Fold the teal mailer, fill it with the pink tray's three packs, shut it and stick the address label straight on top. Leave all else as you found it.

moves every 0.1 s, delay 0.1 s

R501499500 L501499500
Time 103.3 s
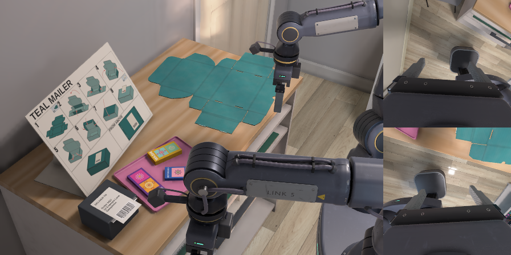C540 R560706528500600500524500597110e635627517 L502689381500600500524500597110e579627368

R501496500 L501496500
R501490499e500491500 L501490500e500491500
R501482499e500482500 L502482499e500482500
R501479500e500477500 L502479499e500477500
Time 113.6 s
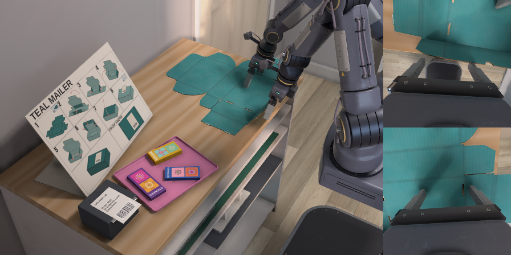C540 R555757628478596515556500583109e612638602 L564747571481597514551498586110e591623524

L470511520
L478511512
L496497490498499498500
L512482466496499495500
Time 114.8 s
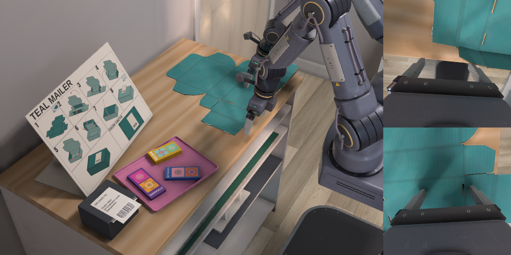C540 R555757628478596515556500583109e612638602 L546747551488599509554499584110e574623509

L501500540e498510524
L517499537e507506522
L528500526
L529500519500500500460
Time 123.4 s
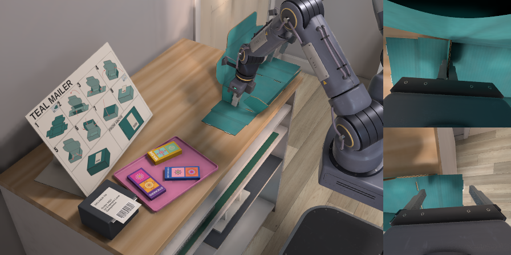C540 R580750660471596496556520581110e643640630 L535757588482598512556500583002e568641535

R471500529495499501500
R467499502497499500500
R476499479500500500500
R502499466505501501500
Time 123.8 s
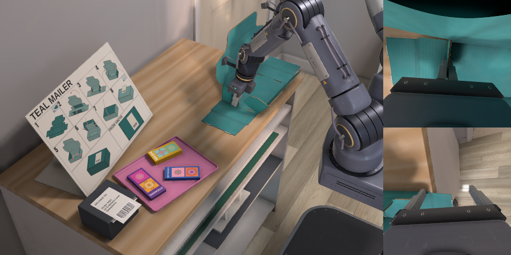C540 R571751672468594488554528579110e639651637 L535757588482598512556500583002e568641535

R523499461509502503500
R525498456512502502500
R513497451514502500500
R492496454514501499500
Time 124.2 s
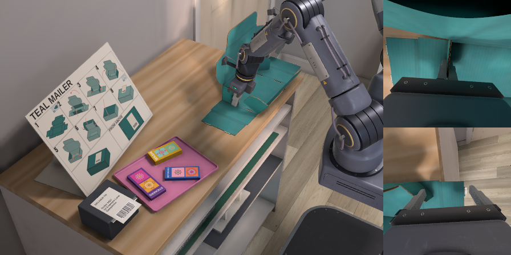C540 R577751657466594500556520581110e643639629 L535757588482598512556500583002e568641535

R477495463514500500500
R467494477513500501500
R464493488512500503500
R472495497
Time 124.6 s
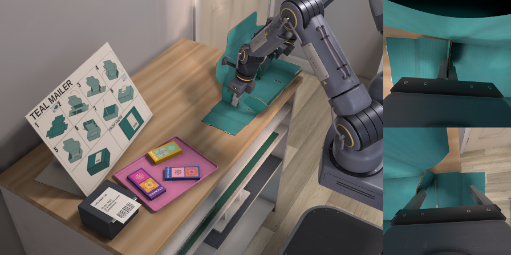C540 R570749641465592519557504582110e629630609 L535757588482598512556500583002e568641536

R487498501502500500485
R511499501496502495500
R534499499491505491500e522494515
R549500502489508489500
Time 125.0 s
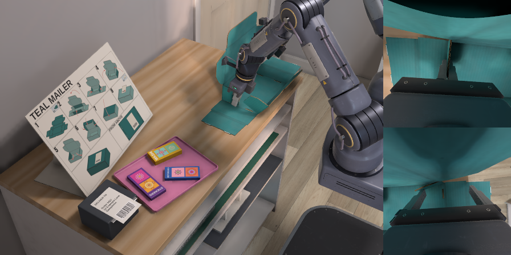C540 R564747641466591523557500582110e623631603 L535757588482598512556500583002e568641536

R554500506490508490500
R558500512491509493500
R560501517494510496500
R563501513495511497500
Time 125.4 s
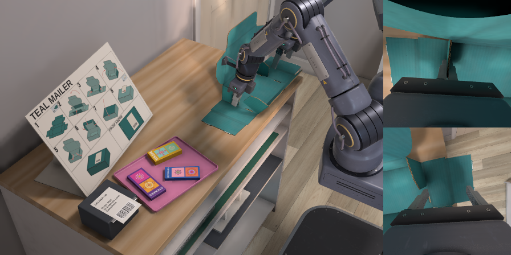C540 R586747643481597513567503574095e636627611 L535757588482598512556500583002e568641536

R564501503496513498500
R562501483497513499500
R552501464498512500500
R522500457498512501500
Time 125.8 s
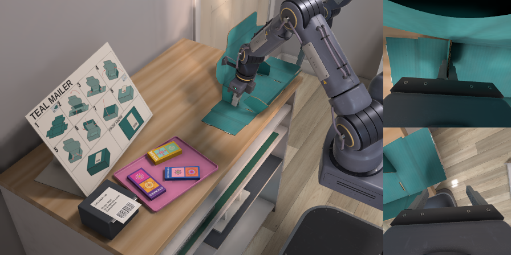C540 R613748644485598510579506561095e651623611 L535757588482598512556500583002e568641536

R490500460498512501500
R466501482497512499500
R458501503496513498500
R455500507497514499500
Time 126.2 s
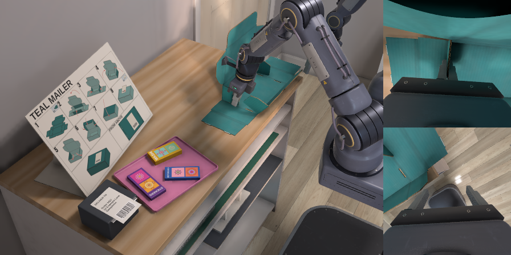C540 R613748630486599509588508546095e649620604 L535757588482598512556500583002e568641536

R456500498498514500500
R462500481498514501500
R472501468498514501500
R486501460498514501500
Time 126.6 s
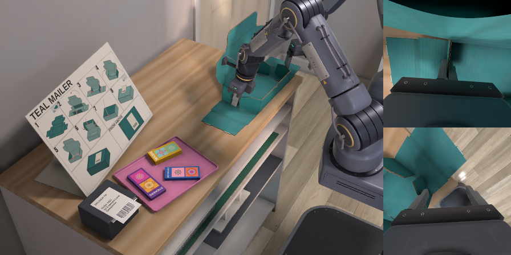C540 R596748629489599508596509526095e635623601 L535757588482598512556500583002e568641536

R497500463498514501500
R506499494495515501500
R510499532491515501500
R515498551486515502500
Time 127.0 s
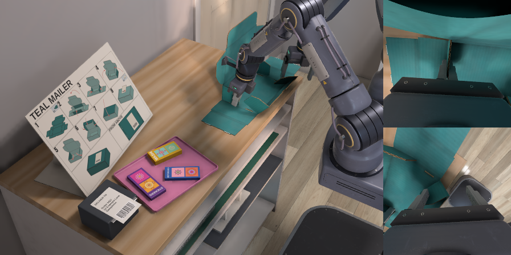C540 R593748617489599507599511505095e632622593 L535757588482598512556500583002e568641536

R519498549481515504500
R522498544479514505500
R523498543478514505500
R523499542478515504500 L501514498502500497500
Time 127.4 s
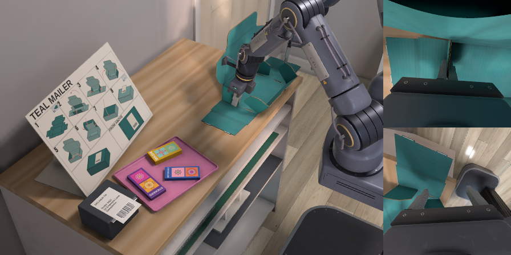C540 R600748638484597484597513480095e642627613 L535757588482598512556500583002e568641536

R522500542478515504500 L501514498505500495500
R515511533479514504500 L501514498507500494500
R506521522481513503500 L501514498507500494500
R501518511488509502500 L501514498505500496500
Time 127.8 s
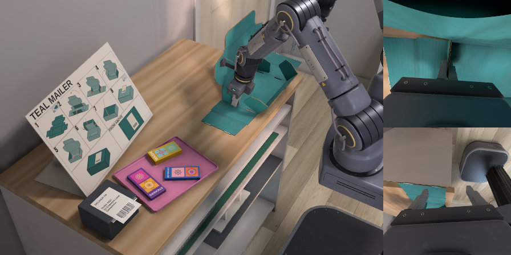C540 R609749655472587459590509457095e645639630 L535757588486597518556492582002e564640532

R500508504
hold
hold
hold
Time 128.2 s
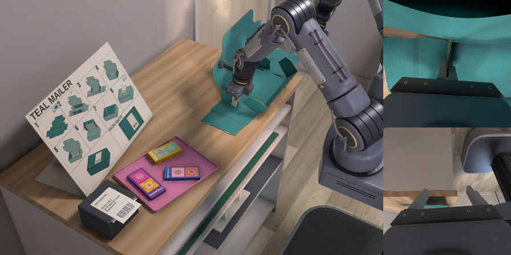C540 R609753658467582453586505449095e644647636 L535757588489597522556487582002e561641529

hold
R499500499
hold
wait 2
R491499487
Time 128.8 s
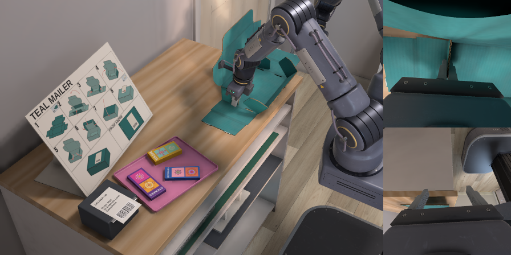C540 R609754658467582453586505449095e644647636 L535757588489597522556487582002e561641529

R484496475500501500500
R481484471500502499500 L502514498497500501500
R484473475499502499500 L502514498494500503500
R480467469498502499500 L502514499493500504500
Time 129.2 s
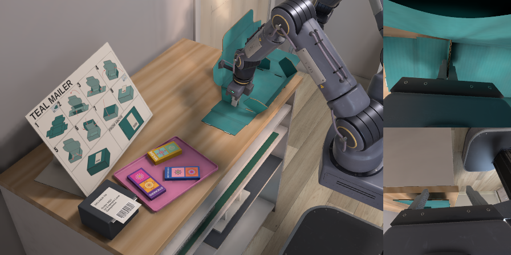C540 R604751651467583454585505447095e644642632 L535757588488597521556489582002e562640530

R477473463498504497500 L502514499494501503500
R480495461504510495500
R485516464512516495500
R491515466521521495500 L501514498499500500500
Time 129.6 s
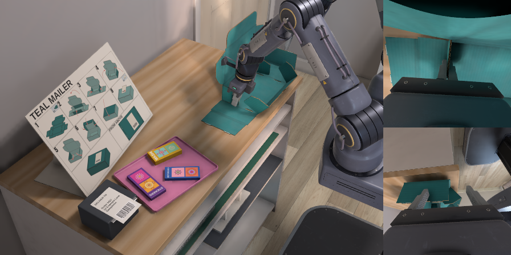C540 R596742637466584458580502440095e644632622 L535757588483598513556499583002e568641535

R494504468526523495500
R494496474523521497500
R492493481517516499500
R490493484514515500500
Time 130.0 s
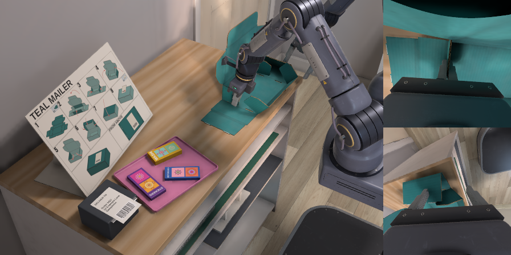C540 R593745625464593497558520421095e646622606 L535757588483598513557500582002e568641536

R483492491513512500500
R468490507511505498500
R461490517507500497500
R473494513
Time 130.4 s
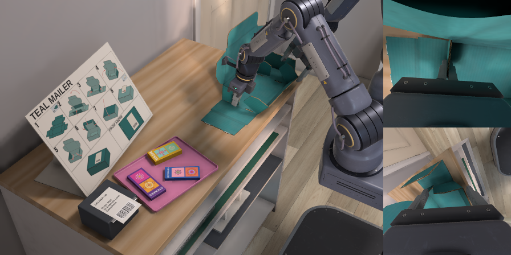C540 R586742622466592520546534418095e635619588 L535757588482598512557500582002e568641536

R492499504501500499500
hold
hold
R522500490497500501500
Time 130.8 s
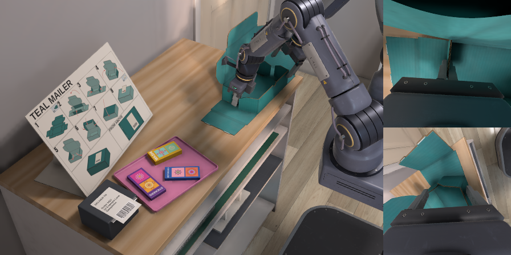C540 R579741625469592522547536419095e628621582 L535757588482598512557500582002e568641536

R542500484493499500500
R541497499488494500500
R528493522485488500500
R522490536484486500500
